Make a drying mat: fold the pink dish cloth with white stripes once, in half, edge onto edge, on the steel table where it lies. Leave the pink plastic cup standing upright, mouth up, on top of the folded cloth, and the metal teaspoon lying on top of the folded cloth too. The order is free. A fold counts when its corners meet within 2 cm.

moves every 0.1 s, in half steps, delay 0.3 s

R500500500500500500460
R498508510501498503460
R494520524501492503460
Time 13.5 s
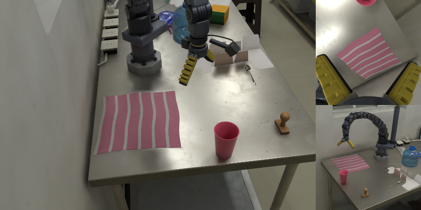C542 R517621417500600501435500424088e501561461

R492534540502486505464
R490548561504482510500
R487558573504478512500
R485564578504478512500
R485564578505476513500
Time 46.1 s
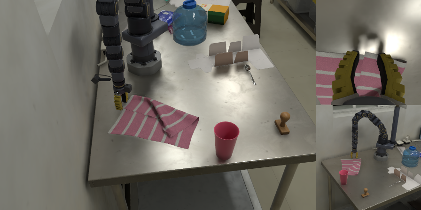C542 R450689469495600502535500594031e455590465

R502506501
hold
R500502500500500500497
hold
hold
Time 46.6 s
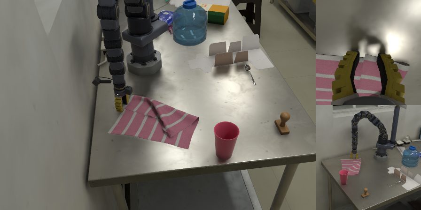C542 R450692469495600502535500594031e455593464

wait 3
R500504500
hold
hold
R500504500500500500490
R500504500500500500490
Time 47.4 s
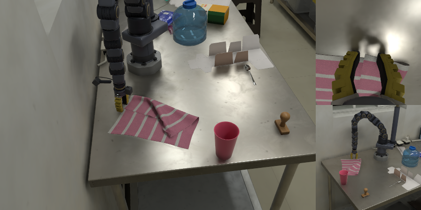C542 R450692469495600502535500594030e455593464

R500504500500500500490
hold
hold
hold
R500504500499500502490
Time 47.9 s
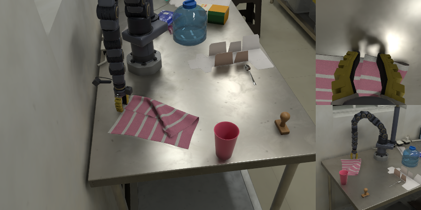C542 R450692469495600502535500594030e455593464

R500504500499500502490
R500502500500500500490
R500502500500502500492
R500502500500500500494
hold
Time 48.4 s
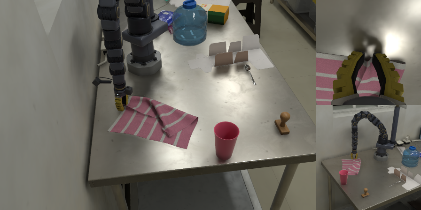C542 R450692469495600502535500594012e456593464

hold
hold
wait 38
R500498500500500500508
R500496500
R500496500
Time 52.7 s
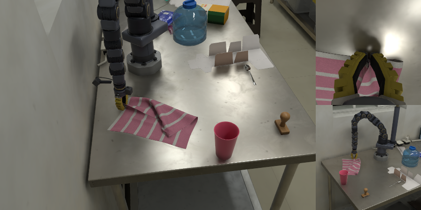C542 R450692469495600502535500594005e456593464

hold
hold
hold
hold
hold
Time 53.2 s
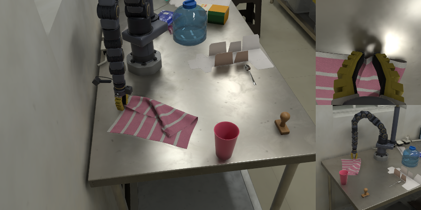C542 R450691469495600502535500594015e456592464

R500500500500500500485
hold
hold
hold
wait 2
R497484503499500497500
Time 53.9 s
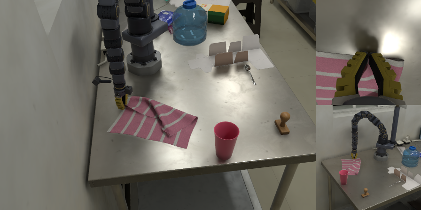C542 R450691469495600502535500594000e456592464

R491462505498500495500
R490442504499498493500
R490430502501498492500
R493422495505500493500
R495422485509500495500
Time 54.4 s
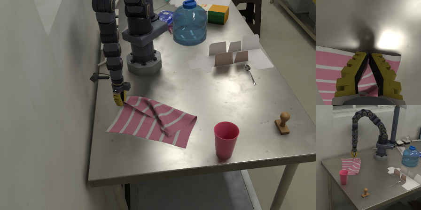C542 R449685470498600501535500594000e453588467

R493430469510498496500
R492438462512500496500
R492452466512500496500e485476500
R494470472510500498500
R495486485
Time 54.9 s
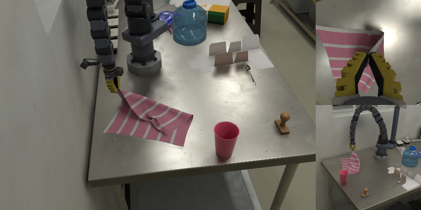C542 R447665465503600507534492594000e446570477

R500496496
hold
hold
hold
hold
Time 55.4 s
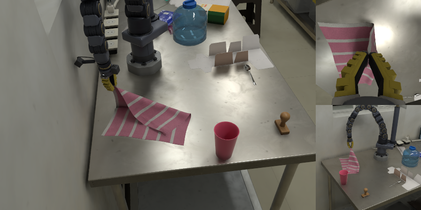C542 R446660460505599513534486593000e444566476

hold
R496496488503492503500
R493494475505486509500
R488502456506484516500
R483512441509486521500
R481528436511492520500
R481536436509500519500
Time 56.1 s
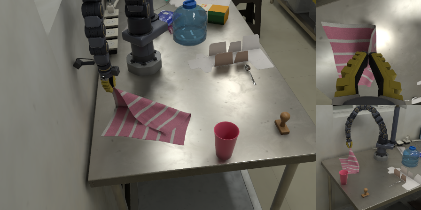C542 R445659455497599516527486595000e448567471

R483546441508502516500
R484552450511502515500
R484558454508500516500
R485558463509500515500
R488550471506502511500
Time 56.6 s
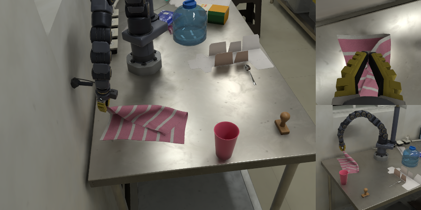C542 R440670439480595526528480594000e456583453

R492540484505502509500
R494520493
hold
hold
hold
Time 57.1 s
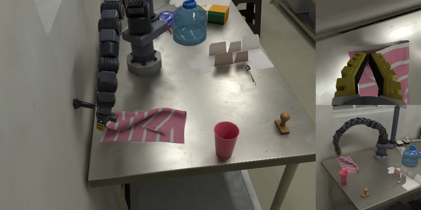C542 R437682432472591532531477592000e458597445

hold
R500504496504498500500
R499508493508496497500
R498510490508496497500
R497512492510496498500
R498514490512494498500
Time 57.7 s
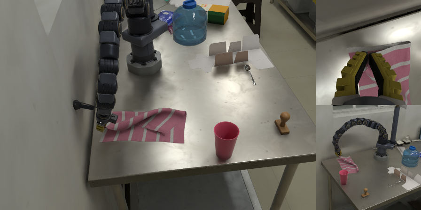C542 R437682432472590533530476592000e458598445

R498512488510494498500
R497512492512496498500
R498512490510496498500
R497512492510498498500
R498508488509500499500
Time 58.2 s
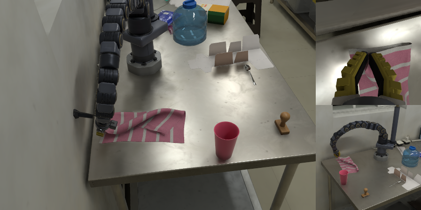C542 R436685429473587540524466591000e458607441

R499510493509500499500
R499508493505500498500
R499502497503502499500
hold
hold
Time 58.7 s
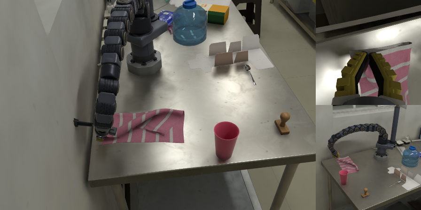C542 R436688427473584547523459588000e458614439

hold
R500502500500500500512
hold
hold
hold
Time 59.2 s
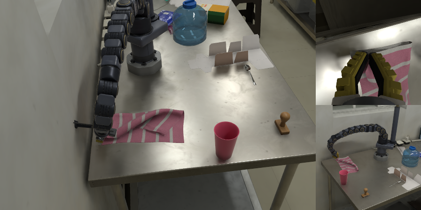C542 R436688426474584548523457587006e457615439

hold
hold
R500500496496498500500
R501500492491496501500
R501500492488496502500
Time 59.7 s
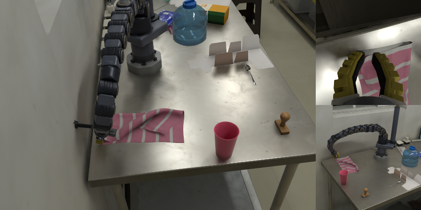C542 R436689426474584548523457587014e457616439

R501500492488496502500
R499500491488494502500
R499500491488494502500
R501500492487496501500
R501500492488496502500
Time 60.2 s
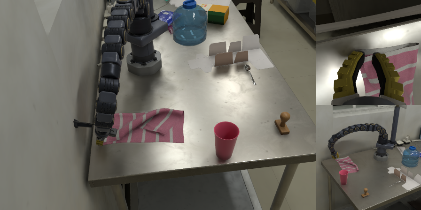C542 R436689424471588538520467592014e458611440

R500498489487494501500
R504492491486494498500
R510474496483496493500
R517458501481496488500
R517458501483494489500
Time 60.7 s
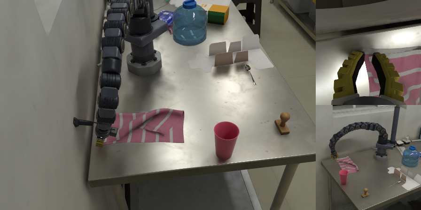C542 R436688422469592526516478596014e459606441

R511470500489496491500
R506482500
hold
R500500500498500499500
hold
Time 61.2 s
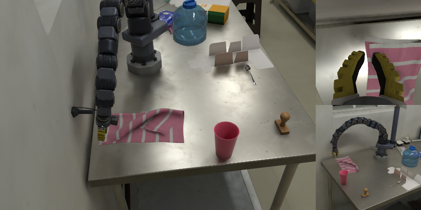C542 R439679422476596513511489599014e458594446

R500500500500500500500
R502500501500498500515
R510498502502484496500
R522496505501468492500
R538492507503448488500
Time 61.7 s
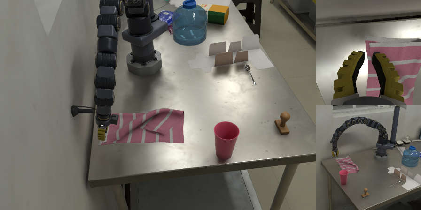C542 R440679422477596512511490599015e458593447

R550490510502432486500
R556488511501422481500
R557490515504420480500
R559488509503416482500
R559492514504416484500
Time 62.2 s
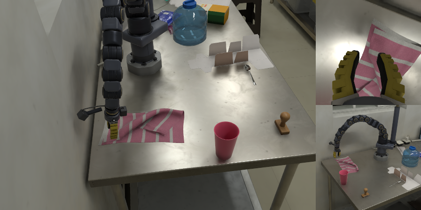C542 R449678424483598505466490594031e461589449

R557496513504416486500
R554498510502416490500
R553502509502414494500
R552504511502414496500
R550506510501414498500
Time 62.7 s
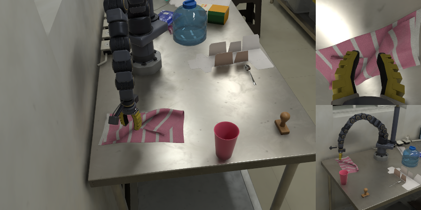C542 R466675427498600500406498534031e465584454

R550508510501414498500
R550510510500414500500
R549510512500416500500
R547514511500420500500
R542520509500430500500
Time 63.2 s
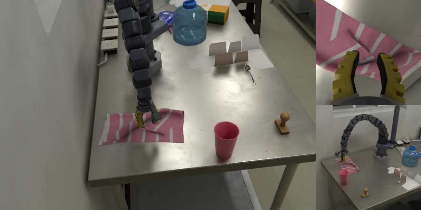C542 R480677430500600500411500455031e473586455

R527528507500454500500
R511532505500480500500
R502522501500494500500
R500510500500498500500
R500502500
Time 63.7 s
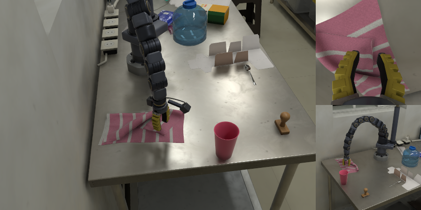C542 R489683432500600500445500416031e480590454

hold
R498500499
R494510493497502501500
R492520488494502504500
R493524491
R495522496
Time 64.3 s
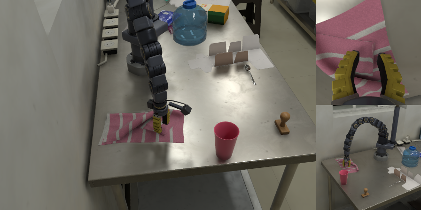C542 R489685432500600500446500416031e480592454

hold
R500504500
hold
hold
hold
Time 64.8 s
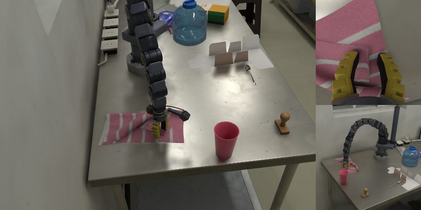C542 R487690430498600498445497416031e481596452

hold
R500502500
hold
R500504500
hold
R500502500
R500502500
R500504500
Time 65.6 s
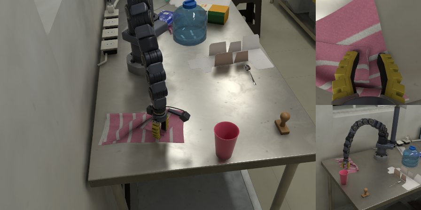C542 R487690430498600498445497416031e481597452

hold
R500502500
R500502500
R500504500
hold
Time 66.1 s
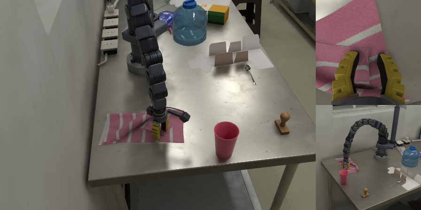C542 R487691430498600498445497416031e481597452

hold
hold
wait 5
R500500500500500500469
hold
hold
